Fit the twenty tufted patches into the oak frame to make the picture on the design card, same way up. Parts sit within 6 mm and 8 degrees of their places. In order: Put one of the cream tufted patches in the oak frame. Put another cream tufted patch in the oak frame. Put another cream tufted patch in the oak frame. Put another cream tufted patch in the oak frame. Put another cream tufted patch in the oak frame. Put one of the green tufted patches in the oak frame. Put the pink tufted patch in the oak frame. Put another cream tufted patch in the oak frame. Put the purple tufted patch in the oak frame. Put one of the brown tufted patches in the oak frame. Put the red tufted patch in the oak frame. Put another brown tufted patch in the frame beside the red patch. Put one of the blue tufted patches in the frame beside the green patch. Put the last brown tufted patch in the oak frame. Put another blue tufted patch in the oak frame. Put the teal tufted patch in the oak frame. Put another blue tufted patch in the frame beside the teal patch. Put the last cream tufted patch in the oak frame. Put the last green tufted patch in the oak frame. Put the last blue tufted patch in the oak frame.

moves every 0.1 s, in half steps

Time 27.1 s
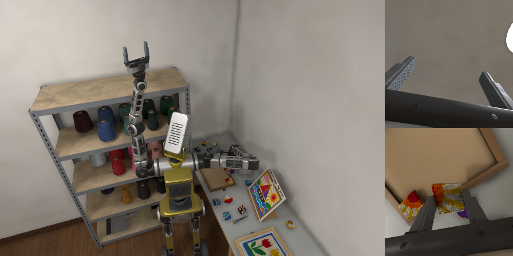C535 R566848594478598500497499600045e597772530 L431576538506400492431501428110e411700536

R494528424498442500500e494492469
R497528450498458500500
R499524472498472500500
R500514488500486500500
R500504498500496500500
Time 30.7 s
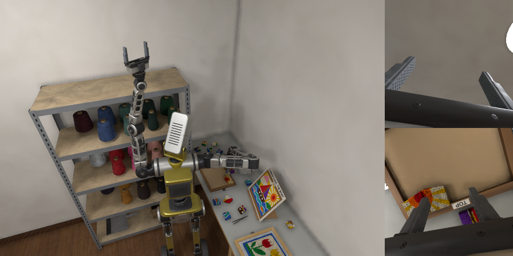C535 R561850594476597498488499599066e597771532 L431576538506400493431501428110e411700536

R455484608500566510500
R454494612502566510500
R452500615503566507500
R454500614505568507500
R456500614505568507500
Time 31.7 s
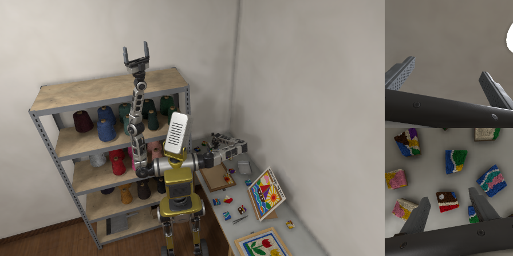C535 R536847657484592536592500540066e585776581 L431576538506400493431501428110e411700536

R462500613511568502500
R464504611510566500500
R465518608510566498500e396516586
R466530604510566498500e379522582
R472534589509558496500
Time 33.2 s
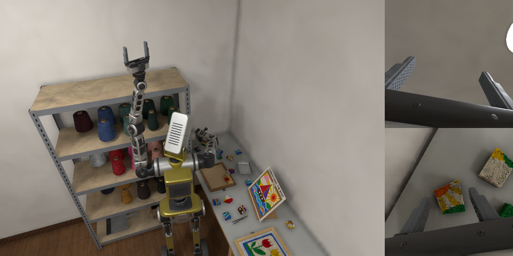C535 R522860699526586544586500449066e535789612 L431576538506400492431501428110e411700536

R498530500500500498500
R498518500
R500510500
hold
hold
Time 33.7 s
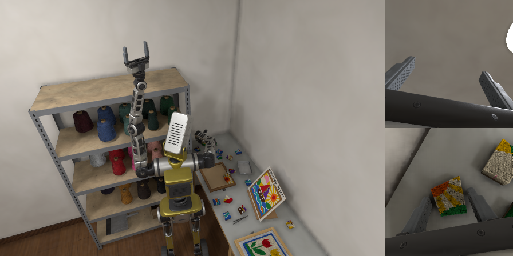C535 R522865699527585544586499449062e532792612 L431576538506400493431501428110e411700536

R500498500500500500482
hold
R500500500
hold
R500500498500500500496
hold
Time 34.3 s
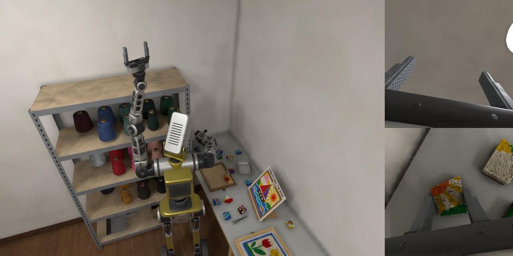C535 R522865699527586544586499449047e532792612 L431576538506400493431501428110e411700536

hold
R498470502
R500444498
R503444485496496503500
R506456466491492506500
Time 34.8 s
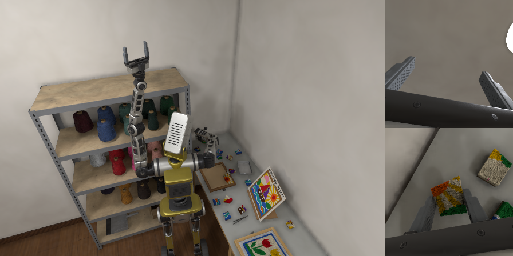C535 R522855697526586544586500450047e539786612 L430576538506400492431501428110e411700536

R509458439485486509500
R514460412481482510500
R517474395479482510500
R518494389477482508500
R520504387477482508500e576484451
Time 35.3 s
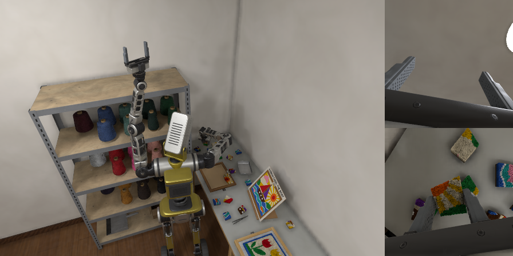C535 R526847673513594532593500464047e564779602 L431576538506400492431501428110e411700536

R520502387477482508500
R519496385477482506500
R520490387476482504500
R520484388476480504500
R520480390478480504500
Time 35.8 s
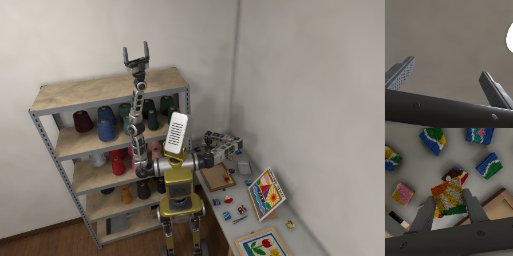C535 R531845642503599514598499481047e581776587 L431576538506400492431501428110e411700536

R518482401480484504500
R517484417482486503500
R511488441486490501500
R507492462490494500500
R503496481
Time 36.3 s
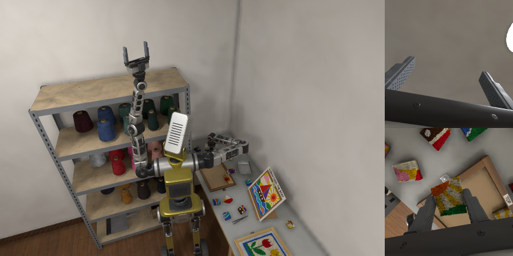C535 R535841622501600501600499493047e589775575 L431576538506400492431501428110e411700536

hold
hold
hold
B500500497
B500500490
B500500479
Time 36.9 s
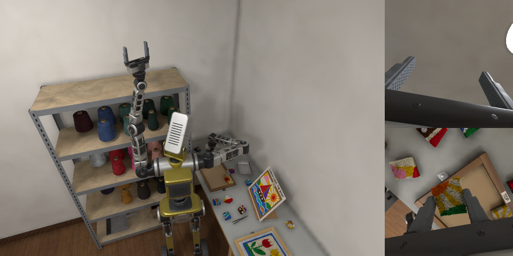C535 R536841621501600500600499492047e590775574 L431576538506400492430501429110e412700537

R502500500 B500500467
B500500456
B500500447
R502500498 B500500439
B500500433
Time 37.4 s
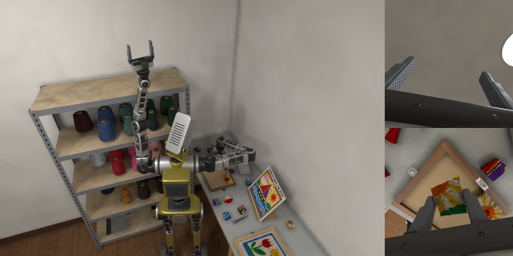C535 R554841607501600500597500474047e598775551 L435576545505400492418501442110e416700547

L502500500 B500500429
B500500426
B500500424
B500500424
L500500500 B500500426
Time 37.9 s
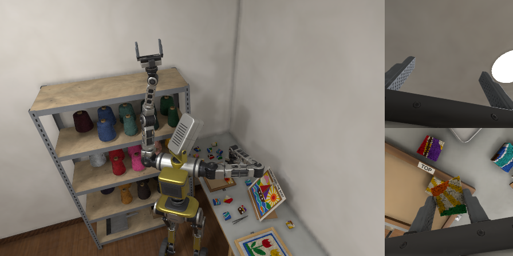C535 R576841580500600500585500448047e602775513 L445576554502400491405501468110e427700561

B500500430
B500500435
B500500442
B500500451
R500500502 B500500460
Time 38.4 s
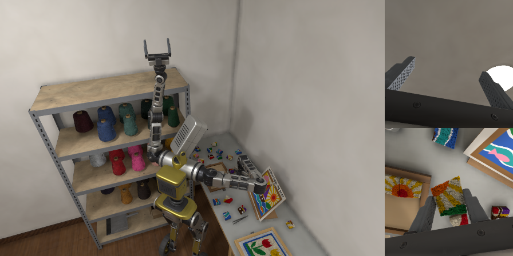C535 R588841553500600500570500429047e597775482 L454576559500400490400501491110e438700571

B500500471
B500500482
L498500500
R498500502
hold
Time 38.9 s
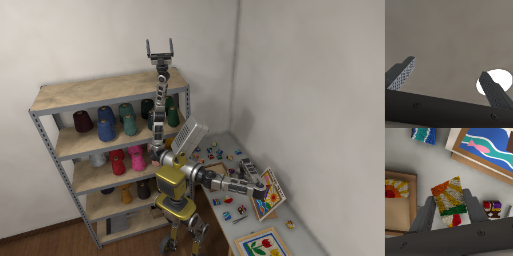C535 R590841546500600500566500425047e595775475 L457576560499400490400501497110e442700573

hold
hold
R482508513507506495500
R458518528512514486500
R437528542516520477500
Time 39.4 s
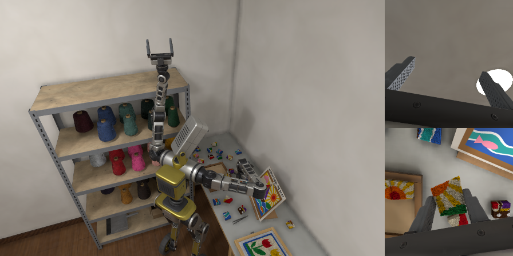C535 R585843549506600504562499421047e596776477 L457576560499400490400501497110e442700572

R422532553521526470500
R413526559522528467500
R413518557520528468500e498538645
R426522550517526470500
R440528540513522473500
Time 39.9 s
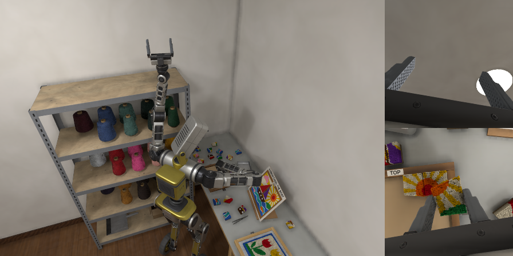C535 R563850564537591516541500409047e596785509 L456576560499400490400501497110e442700572

R460528526509516480500
R478522514506512487500
R491512506
R498504500
hold
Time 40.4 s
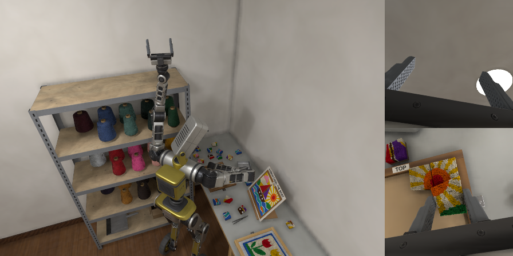C535 R557855568549586516532500405047e591793523 L457576560499400490400501497110e442700572

hold
R500512502500498498500
R501524504
R500524502
R502516500
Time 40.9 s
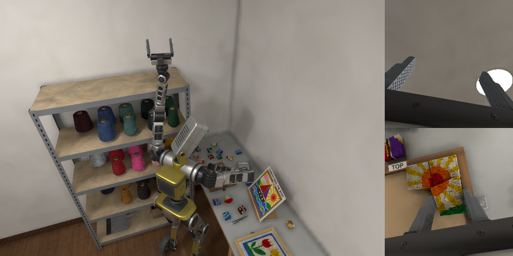C535 R557859568549585516533499406047e590795523 L457576560499400490400501497110e442700572

R504514499495500497500
R504514499491500496500
R502512500491500498500
R502508500
R500502500498500500500
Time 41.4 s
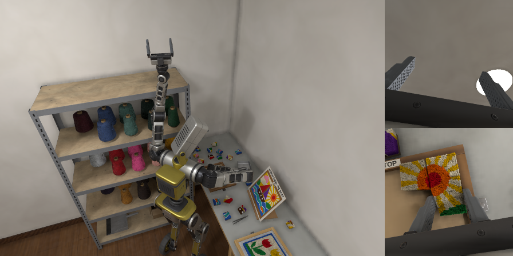C535 R558862568551585512533494406047e589796525 L456576560499400490400501497110e442700572

hold
hold
R500500500500500500514
R500500500500500500510
hold
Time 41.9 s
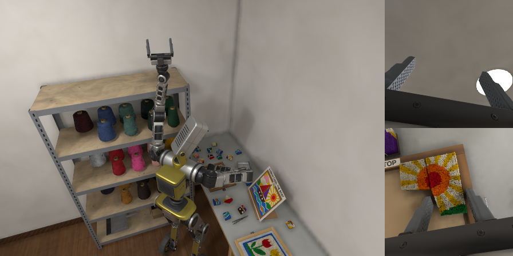C535 R558862568551585512533493406057e589796525 L457576560499400490400501497110e442700572

hold
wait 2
R500472502506500501500e511480494
R502444502513500504509
R516442497509504506500
R535454489501508508500
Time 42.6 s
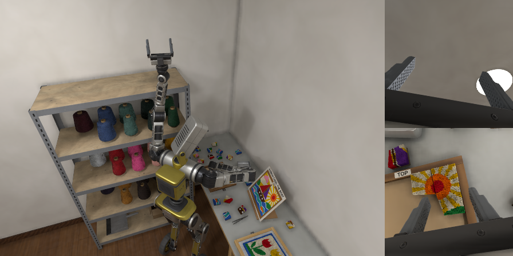C535 R561852568548586516531500405066e592791521 L456576560499400490400501497110e442700573

R564466470496510513500
R588476447495512517500
R592488426495508517500
R583498411495502517500
R571502401497496515500
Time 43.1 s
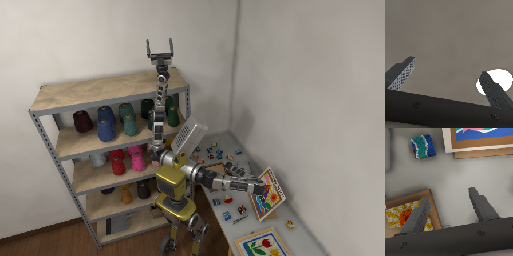C535 R583848549535593509525500403066e597781487 L457576560499400490400501497110e442700573

R560502393496490511500
R552500387496486509500
R546500384498484509500
R541500382497482507500e407470373
R539500383497480505500e401474392
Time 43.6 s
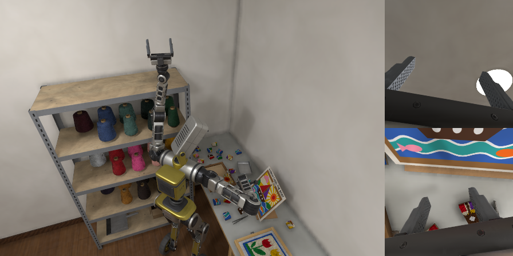C535 R596848518525596511540500408066e579772447 L456576560499400490400501497110e442700572

R539502383497480505500e400472411
R539502381496480503500
R541500382498478500500
R546500384500478500500e426474465
R552500387500482498500e445486478
